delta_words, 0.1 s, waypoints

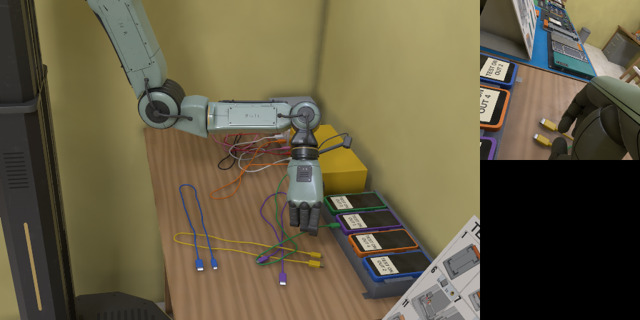R 211 767 1045, 15 99 -4, -20 -1 -98, 1, tips 22 42 129, 24 71 130, 8 52 90, -13 48 80. Base. Camera 830, 2 49 87, 100 -5 0

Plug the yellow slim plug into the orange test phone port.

R left 16 down 25 near 7 tipnear 3 cw 1 tipleft 3 close 1t500500500i500500500m500500499r500500500 B500500500
